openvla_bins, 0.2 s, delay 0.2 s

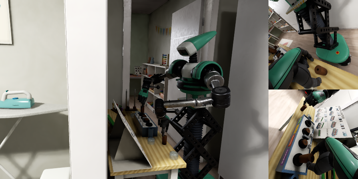R 67 132 1526, -27 94 19, -8 17 -98, 14, tips 17 26 124, 16 65 126, 7 45 63, -10 43 56, -22 42 51. L 192 268 1175, -3 98 18, -43 15 -89, 37, tips 15 -11 124, 15 -82 125, 7 -44 74, -10 -40 66, -22 -39 60. Base. Camera 549, 3 -98 -18

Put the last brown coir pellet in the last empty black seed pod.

128 142 131 128 126 129 0 128 128 128 128 128 128 128 128 128 128 128 128 128 128 128 127 136 129 128 128 127 77 128 127 128 128 130 128 128 128 128 128 128 128 128 128 128 128 128 128
